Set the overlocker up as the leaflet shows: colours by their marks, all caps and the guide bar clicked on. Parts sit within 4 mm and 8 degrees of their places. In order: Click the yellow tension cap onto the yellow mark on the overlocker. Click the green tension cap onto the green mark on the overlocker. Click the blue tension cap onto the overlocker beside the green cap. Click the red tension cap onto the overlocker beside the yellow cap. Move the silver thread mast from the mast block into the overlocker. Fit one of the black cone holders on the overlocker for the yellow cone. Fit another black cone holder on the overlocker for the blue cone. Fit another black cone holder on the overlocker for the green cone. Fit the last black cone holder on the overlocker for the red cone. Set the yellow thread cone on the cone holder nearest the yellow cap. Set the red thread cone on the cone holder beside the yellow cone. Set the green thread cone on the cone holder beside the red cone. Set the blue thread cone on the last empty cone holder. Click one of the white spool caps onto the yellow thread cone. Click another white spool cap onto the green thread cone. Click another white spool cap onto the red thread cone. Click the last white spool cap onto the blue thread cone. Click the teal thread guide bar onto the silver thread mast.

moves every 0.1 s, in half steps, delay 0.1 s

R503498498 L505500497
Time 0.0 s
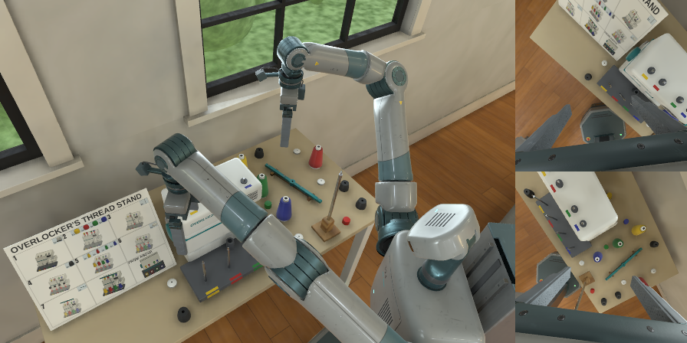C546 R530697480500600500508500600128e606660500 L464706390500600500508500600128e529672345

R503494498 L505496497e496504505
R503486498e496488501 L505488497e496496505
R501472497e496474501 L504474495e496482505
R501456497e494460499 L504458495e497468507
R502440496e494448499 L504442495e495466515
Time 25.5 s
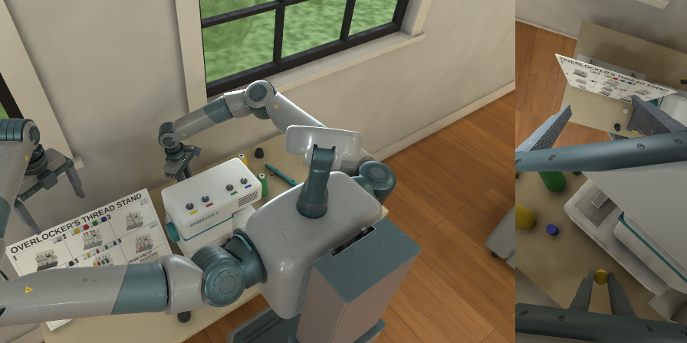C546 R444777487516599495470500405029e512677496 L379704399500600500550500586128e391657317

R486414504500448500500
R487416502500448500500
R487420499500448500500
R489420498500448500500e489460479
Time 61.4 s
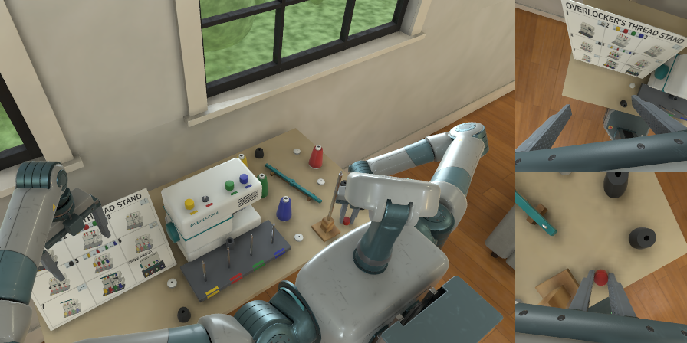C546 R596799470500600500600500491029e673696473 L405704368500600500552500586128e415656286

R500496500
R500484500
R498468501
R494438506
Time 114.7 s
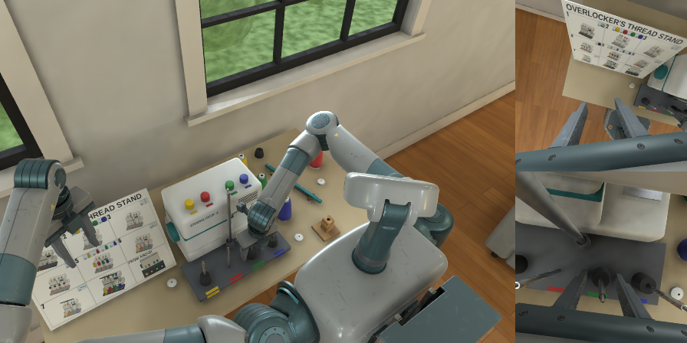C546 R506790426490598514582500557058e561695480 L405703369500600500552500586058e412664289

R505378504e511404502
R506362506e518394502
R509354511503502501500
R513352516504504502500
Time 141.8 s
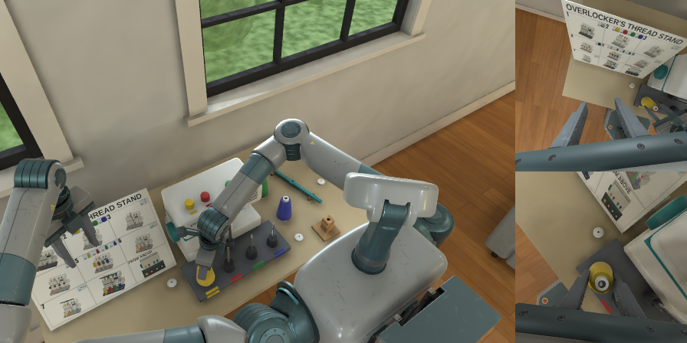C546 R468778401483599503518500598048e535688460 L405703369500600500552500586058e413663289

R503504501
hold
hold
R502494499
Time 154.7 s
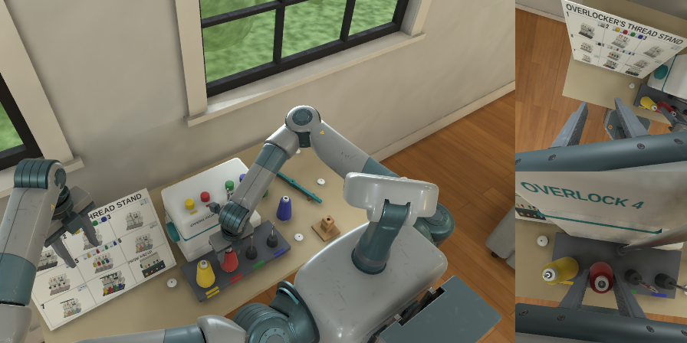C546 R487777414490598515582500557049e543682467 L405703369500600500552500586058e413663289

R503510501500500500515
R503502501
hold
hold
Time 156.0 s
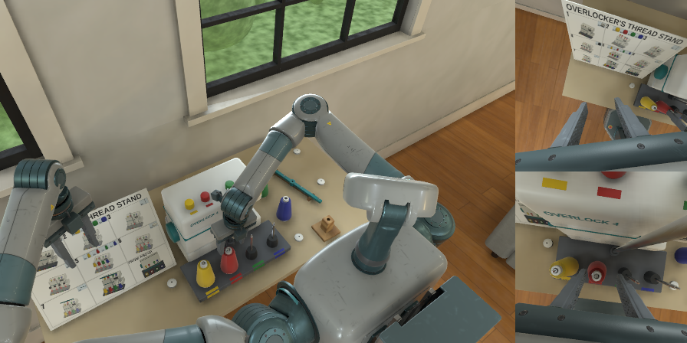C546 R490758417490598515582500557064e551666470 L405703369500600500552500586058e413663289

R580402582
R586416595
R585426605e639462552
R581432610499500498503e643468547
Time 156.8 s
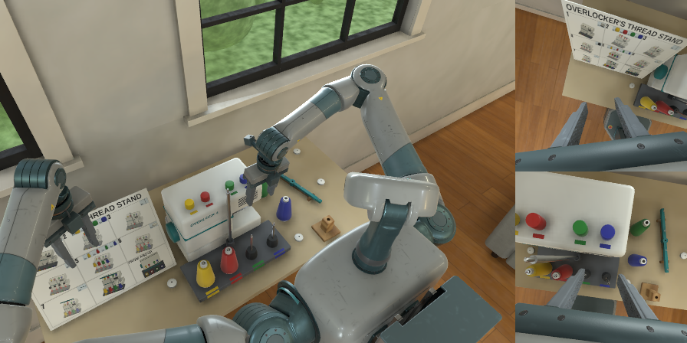C546 R514733448491599513582500557070e594656485 L405703369500600500552500586058e413663288

R557480635494500494500e606522519
R547500639494500494503e584528515
R530530633494500494500
R514558627493500493500
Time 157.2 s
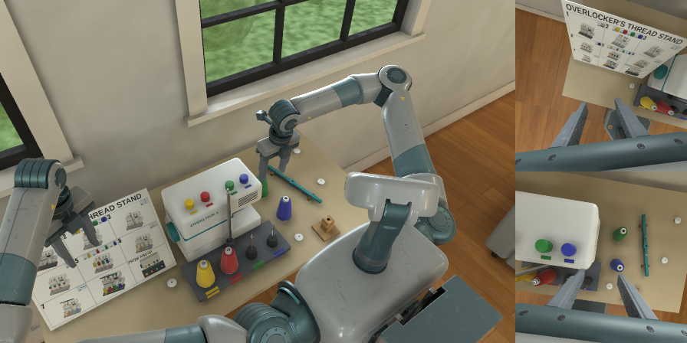C546 R521730466493599510582500557071e606658487 L405703369500600500552500586058e413663288

R497586616493502493500
R485602605494502494500
R475614593494500494500
R471618583495500496500e449574509
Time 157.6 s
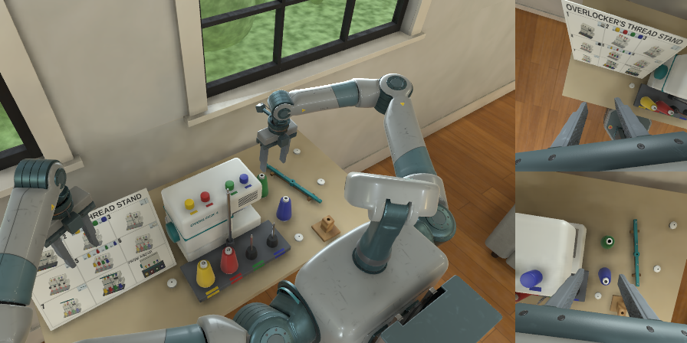C546 R522741485497600505582500557073e609668490 L405703369500600500552500586058e413663288

R468618576495500496500e444570506
R468612568496500498500e442564502
R473592554497500499500e448558501
R480566539
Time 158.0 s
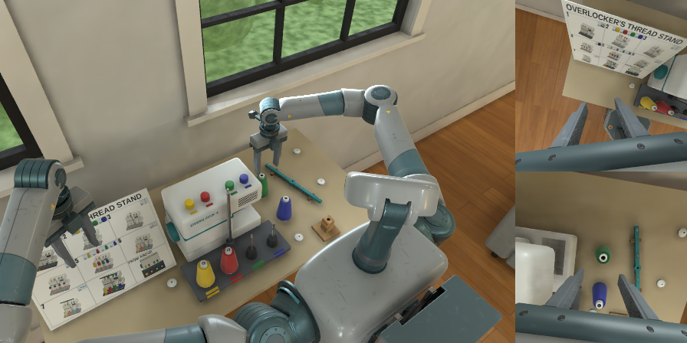C546 R516762499500600500582500557073e600681491 L405703369500600500552500586058e413663288

R488538522500500500500
hold
hold
R500500500
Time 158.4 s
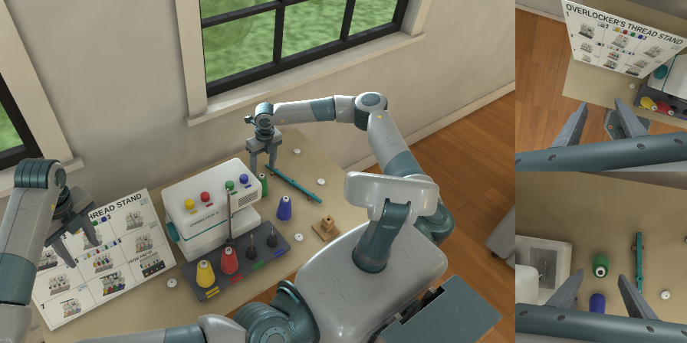C546 R514768503500600500582500557073e597684491 L405703369500600500552500586058e413663288

hold
hold
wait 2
R502510499
R502524499
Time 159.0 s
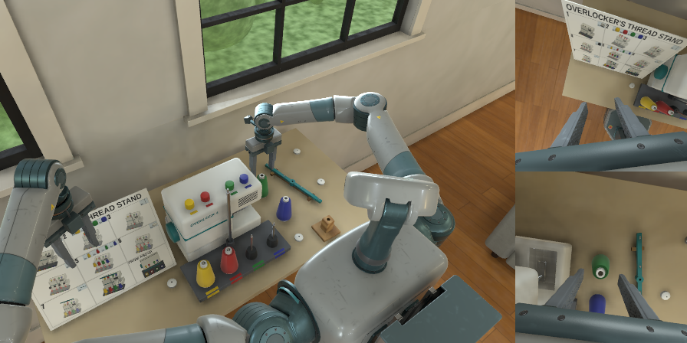C546 R514768503500600500582500557073e597684491 L405703369500600500552500586058e413663288

R502548499
R502566499
R502578499
R503576501
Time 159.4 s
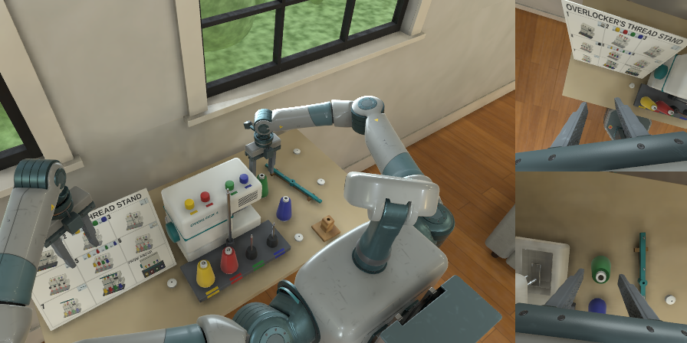C546 R514776503500600500582500557073e596687491 L405703369500600500552500586058e413663288

R503564501
R504546499
R502526499
hold
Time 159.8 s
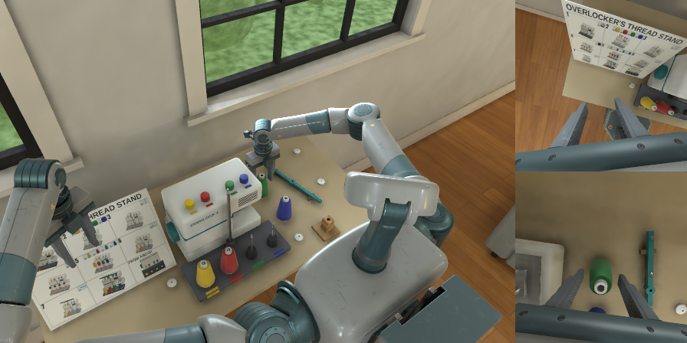C546 R514786503500600500582500557073e595694491 L405703369500600500552500586058e413663288

R502504499
R503500501501500502460
R503500501501500502460
R504498499500500500460
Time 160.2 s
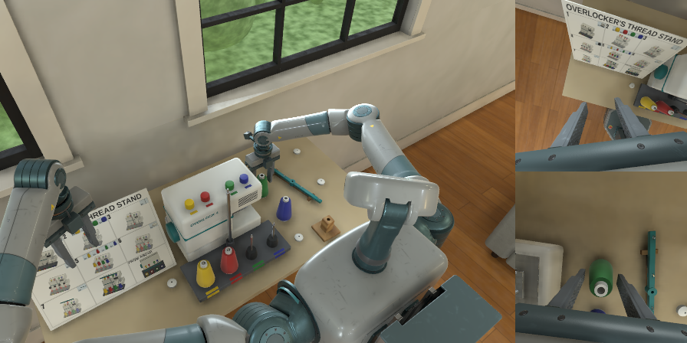C546 R514787503500600500582500557052e595695491 L405703369500600500552500586058e413663288

R503498498500500500490
R502496499500500500490
R502488499500500500490
R505474497
R515452490
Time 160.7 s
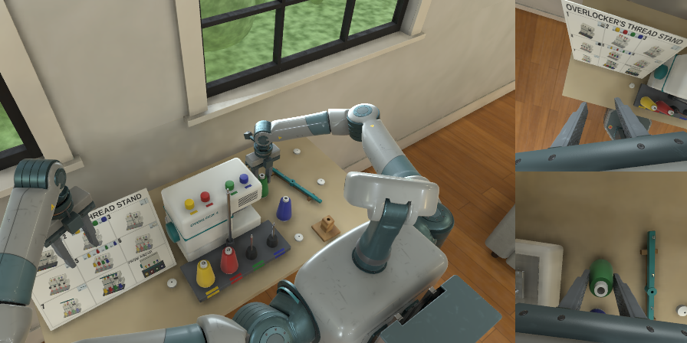C546 R514786503500600500582500557049e595694491 L405703369500600500552500586058e413663288

R527432483
R541410468e547444505
R551394454e555434504
R559388440e563428502
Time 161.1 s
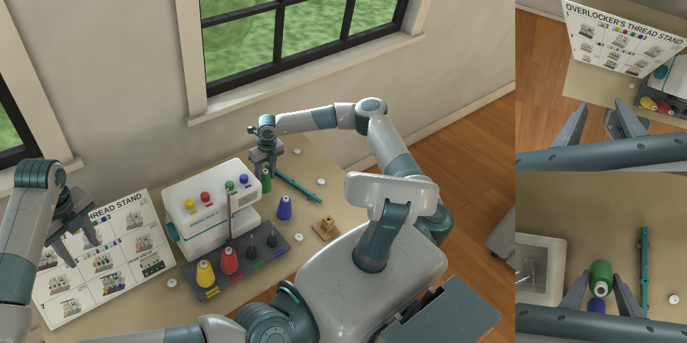C546 R518776501500600501582500557049e599689491 L405703369500600500552500586058e413663288

R559386430
R556390418
R552394408
R544404395
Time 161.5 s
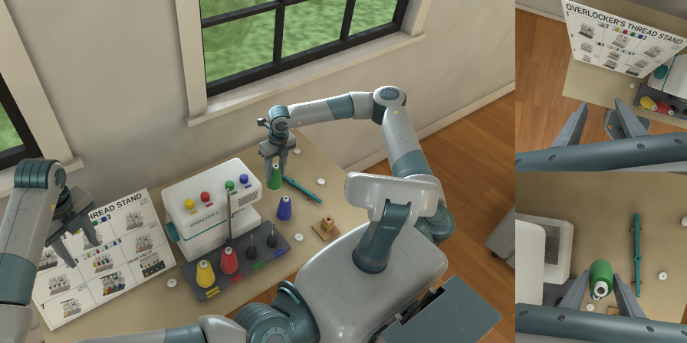C546 R527757488500600501582500557049e612676491 L405703369500600500552500586058e413663288

R533412385
R522422376
R510432369e477450491
R495440365e452448488
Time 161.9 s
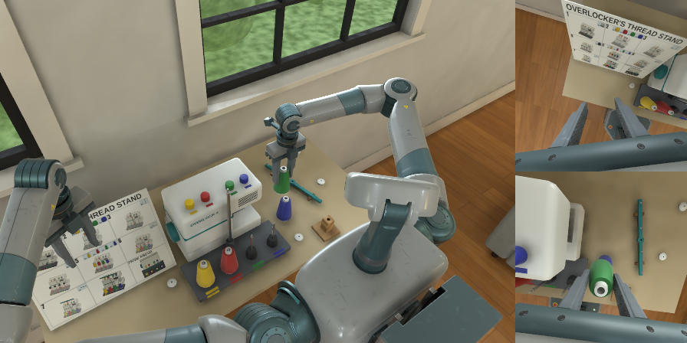C546 R531744470500600501582500557049e613668490 L405703369500600500552500586058e413663288

R481450362e432450487
R460460366e409456485
R443470372e386462479
R425488382e368476474
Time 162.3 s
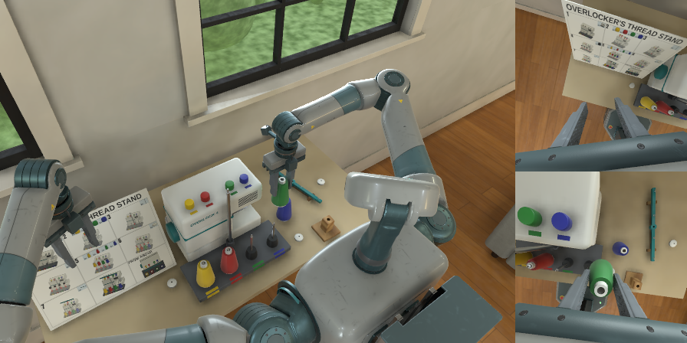C546 R527737451500600501582500557049e605662488 L405703369500600500552500586058e413663288

R412508390e361490469
R409524401e364504467
R416534412e372514464
R435534430
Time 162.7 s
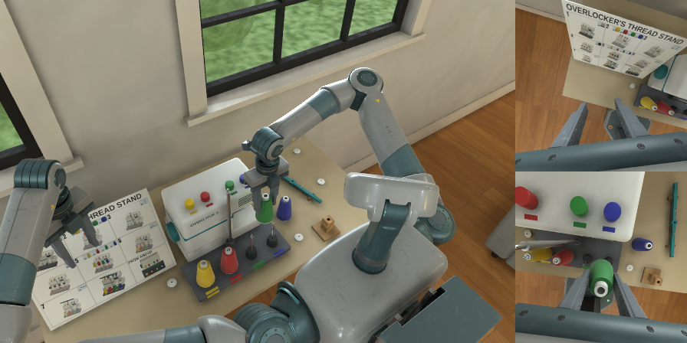C546 R512740433501600500582499557049e579659482 L405703369500600500552500586058e413663289

R456526450
R476516470
R490506485
hold
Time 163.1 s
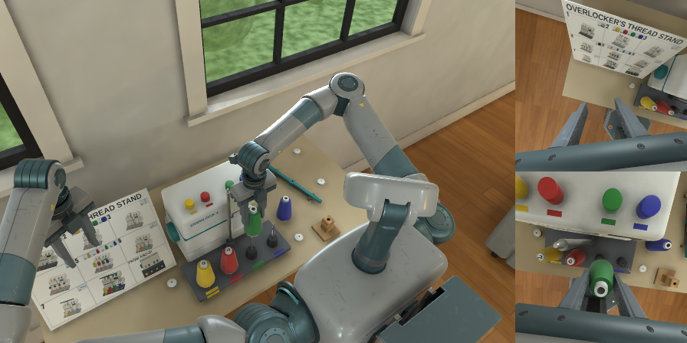C546 R506743427500600500582500557049e571660480 L405703369500600500552500586058e413663289

hold
hold
R502512499
R501530502
R501554502
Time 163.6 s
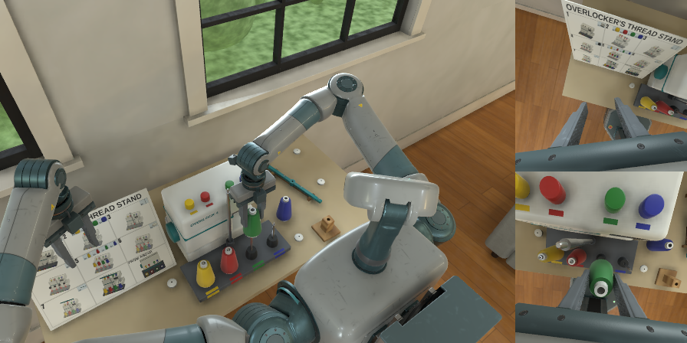C546 R505744426500600500582500557049e570661480 L405703369500600500552500586058e413663288

R503576501
R503596501e482560505
R503610498
R503616498
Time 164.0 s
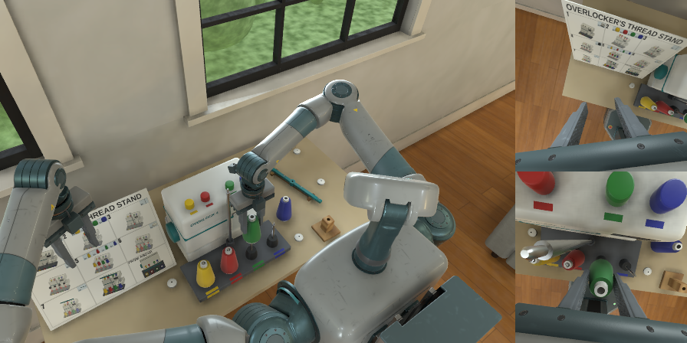C546 R505757427501600500582500557049e567671481 L405703369500600500552500586058e413663288

R503612498
R503594501
R503570501
R504550499
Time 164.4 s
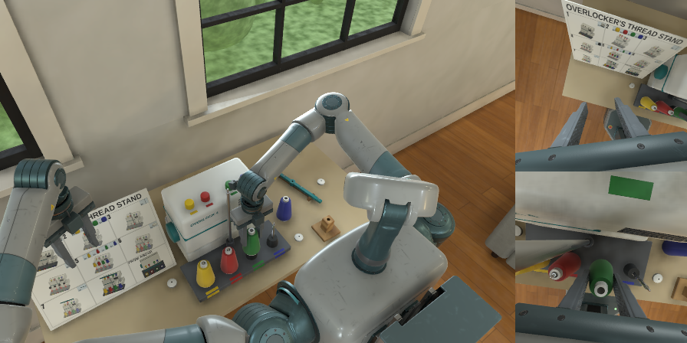C546 R505772426500600500582500557049e565680481 L405703369500600500552500586058e413663288

R503536498
R503522498
R502512499500500500515
hold
